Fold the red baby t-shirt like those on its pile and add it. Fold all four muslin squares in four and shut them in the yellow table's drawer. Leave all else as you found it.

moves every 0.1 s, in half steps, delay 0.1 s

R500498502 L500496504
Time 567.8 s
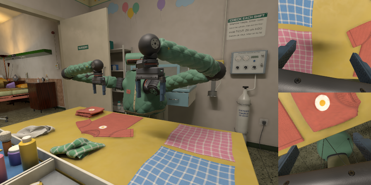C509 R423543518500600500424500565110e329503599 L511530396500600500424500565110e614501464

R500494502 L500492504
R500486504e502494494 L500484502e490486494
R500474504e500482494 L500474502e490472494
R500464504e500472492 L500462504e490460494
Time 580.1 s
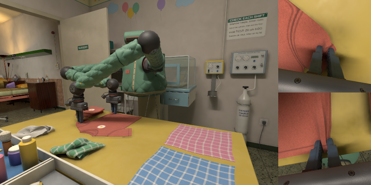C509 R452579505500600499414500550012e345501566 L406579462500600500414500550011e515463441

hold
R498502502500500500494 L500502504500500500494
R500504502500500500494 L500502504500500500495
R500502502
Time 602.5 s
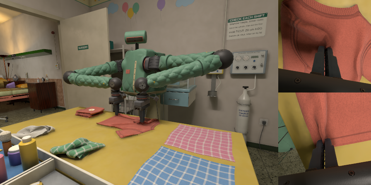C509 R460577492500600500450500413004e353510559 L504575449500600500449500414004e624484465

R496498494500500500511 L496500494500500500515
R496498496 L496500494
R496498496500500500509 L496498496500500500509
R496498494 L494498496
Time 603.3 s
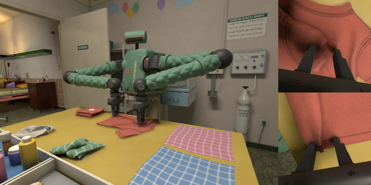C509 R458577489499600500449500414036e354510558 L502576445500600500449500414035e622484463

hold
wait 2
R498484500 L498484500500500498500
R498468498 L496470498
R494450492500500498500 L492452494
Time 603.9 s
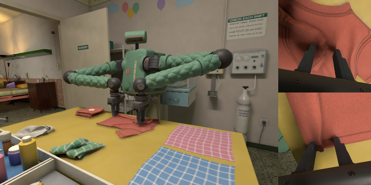C509 R458575489499600500449500414036e354510558 L502574445500600500449500414035e622484463

R490448484 L488446488
R480462468 L478460470
R471484456500500500496e508490490 L468484458500500500496
R465496450e508492490 L459496448e444480463
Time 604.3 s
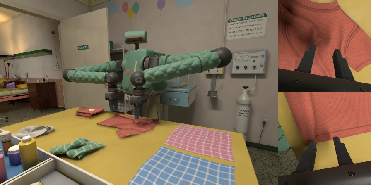C509 R455567484500600500449500414036e353505558 L498566440500600500449500414035e620482462

R467498452500500500494 L459498450500500500493
R467496452 L459494448
R469496452 L461496452
R469496452 L459496450
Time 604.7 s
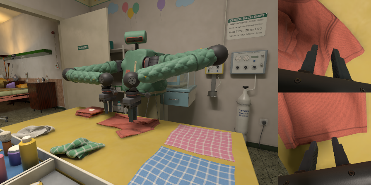C509 R448567473500600501450501414029e354504557 L490566429500600501449501414028e610479456

R467498452 L459498450498500500500
R467504452 L461506454e442492471
R471512454 L465514456e442494473
R480522464 L474524466e448498477
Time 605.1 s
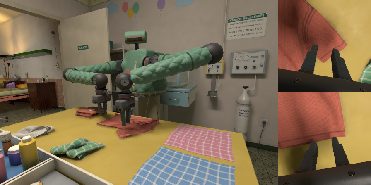C509 R441568462500600501449501414029e355504555 L481568419501600500450501414028e600477451

R486526476 L484530478e456510481
R490520486 L490524488
R494514492 L494516494
L496506500
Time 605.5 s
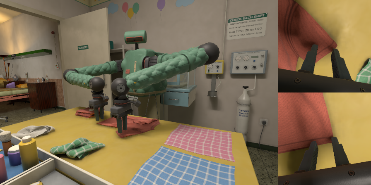C509 R438574457500600501449501414029e357506554 L478574414501600500450501414028e594477448

R498498502
L500496502
hold
R500498502
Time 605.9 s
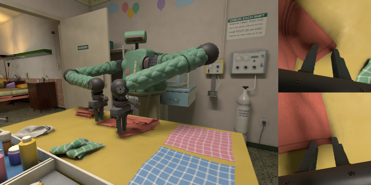C509 R438574457500600500449501414029e357506554 L478574413500600500450500414028e593478447

R502502502 L502502502
R502508502 L502506504
R502510502 L502508504
R500510502498500500500 L502508504
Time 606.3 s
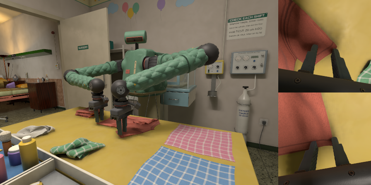C509 R438576457500600500449501414029e358507554 L478576413500600500450500414028e593478447

R500510502 L504508504
R500508502 L504508504
R500504502
hold
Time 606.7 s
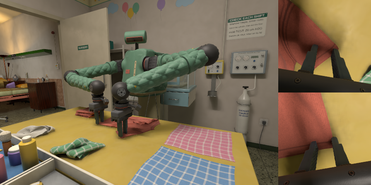C509 R438578456500600500449500414029e358509554 L479578414500600500450500414028e593479447

R500496502500500500497 L500496502500500500497
L500496502500500500496
L500496502500500500508
hold
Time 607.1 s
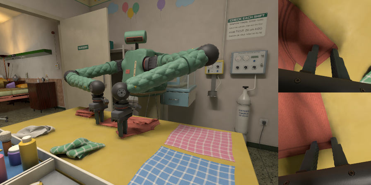C509 R438578456500600500450500414026e358509554 L479578414500600500450500414024e593479447

hold
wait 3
R500498504
R500502504 L500500504
R500504502 L500502504
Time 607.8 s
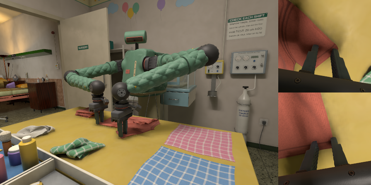C509 R438578456500600500450500414026e358509554 L479578413500600500450500414026e593479447

R500504502 L500502504
R500502502500500500495 L500502502500500500494
L500502502
R500502502 L500502502
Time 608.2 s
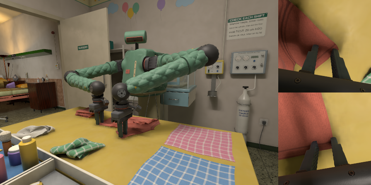C509 R438579456500600500450500414022e358509554 L479579414500600500450500414026e593479447

hold
R500504502500500500495 L500502502500500500495
hold
R500502504
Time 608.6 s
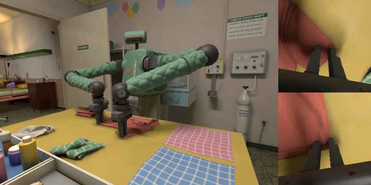C509 R439579456500600500449500414017e358510554 L479579414500600500450500414016e593480447

hold
R500502502498500500494 L500502504500500500495
hold
hold
hold
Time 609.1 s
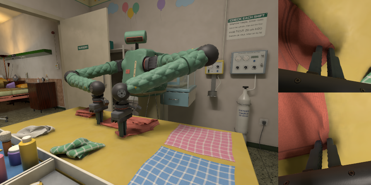C509 R439579456500600500449500414011e358510554 L478579414500600500450500414011e593480447

R498502504500500500494 L500502502500500500494
R498502504500500500494 L500502504500500500494
L502502504
hold
hold
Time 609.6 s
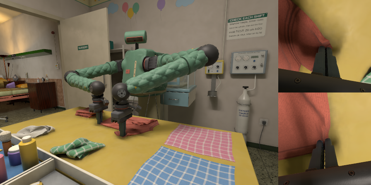C509 R438579456500600500450500414004e358510554 L478579414500600500450500414001e593480447

hold
hold
hold
hold
hold
R500504504
hold
R500502504
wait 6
R500504504
hold
hold
R500502504
hold
hold
hold
R500504504
hold
hold
R500502502
hold
hold
R500504504
hold
R500502504
hold
hold
hold
hold
hold
R500504504
hold
hold
R500502504
hold
hold
hold
R500504504
hold
hold
R500502504
hold
hold
hold
R500500504 L502494504
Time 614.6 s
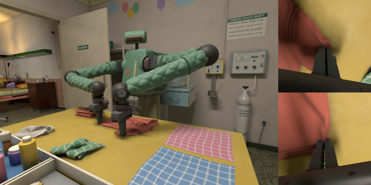C509 R438579456500600500449500414004e358510554 L478579414500600500450500414001e593480447

R500496504 L504484506
R502490506 L504468512500500498500
R502484508500500502500 L506456516
R504480510 L510452522500500500495
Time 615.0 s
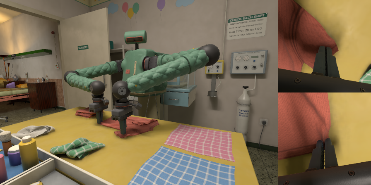C509 R439578457500600500449500414004e358509554 L479575415501600500449500414001e594479448

R504482512500500500500 L514458524
R506484512 L516462530
R504486512 L516466532
R506488512 L518470534
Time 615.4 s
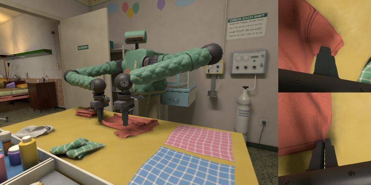C509 R440575458500600500449500414004e357508554 L482567420500600500450500414000e600478450

R506490514 L518474536e514494508
R508490514 L520476538
R506490514 L522478540
R508490514 L522480540
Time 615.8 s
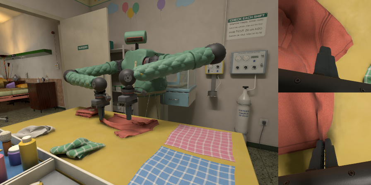C509 R441573461500600500449500414004e357507555 L486562427500600500450500414000e606477453

R508492516 L522484542
R508494516 L522490542
R506496516 L522494542
R506496516 L522498542
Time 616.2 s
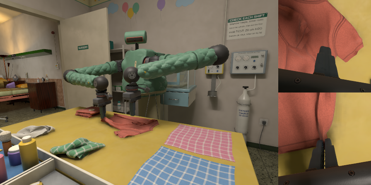C509 R443572464500600500449500414004e356507555 L491560435500600500450500414000e612479457

R506498516 L523500544
R508498516 L525500544
R508498516 L525502544e516502512
R508498514 L522506542
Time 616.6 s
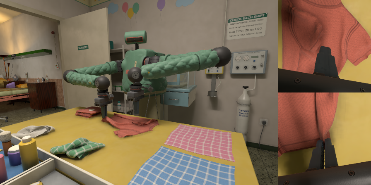C509 R444572466500600500450500414004e355508556 L496560443500600500450500414000e618481461

R506502514 L520510540
R506504514e506504496 L522518538
R504506514e506504496 L520522536
R504506512 L516528530
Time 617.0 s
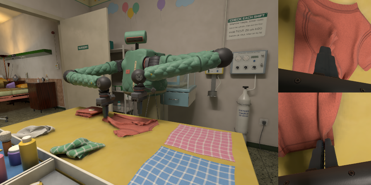C509 R446573469500600500449500414004e355508556 L501564451500600500450500414000e623482464

R504512512 L512534526
R502510508 L510532518
R502508506 L506528514
R500504504 L504522510
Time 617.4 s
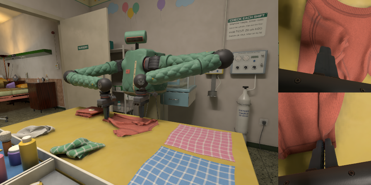C509 R446576470500600500449500414004e355509557 L503571455500600500450500414000e625484465

R500502504 L502514506
R500500504
L500500504
R500498502
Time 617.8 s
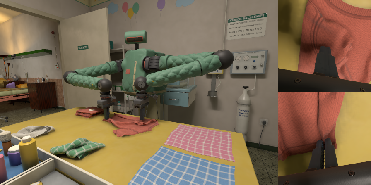C509 R446577471500600500449500414004e355510557 L504574456500600500450500414000e625485465

hold
L500494502500500500510
L496484496500500500509
L490474488500500500520
L480464474
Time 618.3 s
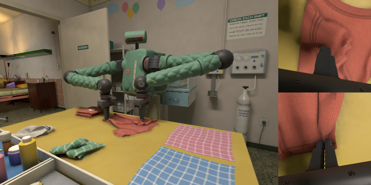C509 R446577470500600500449500414004e355510557 L503572455500600500450500414006e625485465

L472460462498500500518
L465472454
L459488450500500500505
L457496448e444480463
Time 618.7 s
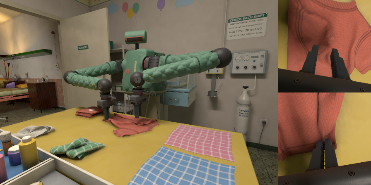C509 R446577470500600500449500414004e355510557 L497567447500600500450500414031e620482462

L457496448500500500503
L457496448
L457498448
L457498446
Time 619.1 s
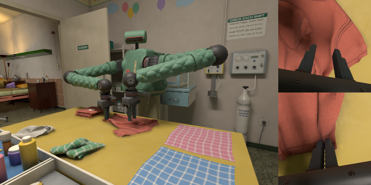C509 R446577470500600500449500414004e355510557 L488567435500600501450501414034e610479456

L459500448e444490471
L463512454e444490473
L468522458e446498475
L476532470
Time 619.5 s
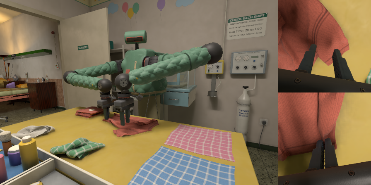C509 R446577470500600500449500414004e355510557 L480569424500600501450501414034e599477450

L486536482
L494532492
L496520496
L498508500
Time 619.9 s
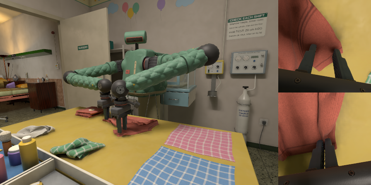C509 R446577470500600500449500414004e355510557 L477577420500600501450501414034e594479447

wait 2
L500496502
hold
L500498502
L500502504
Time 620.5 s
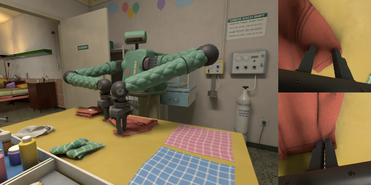C509 R446577470500600500449500414004e355510557 L477577420500600500450500414034e593479447

L500502504
L500502502498500500497
L500502502
L500502502500500500500
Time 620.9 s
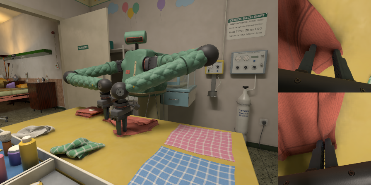C509 R446577470500600500449500414004e355510557 L477579420500600500450500414031e593480447

L500502502
L500504504500500500494
hold
L500502504
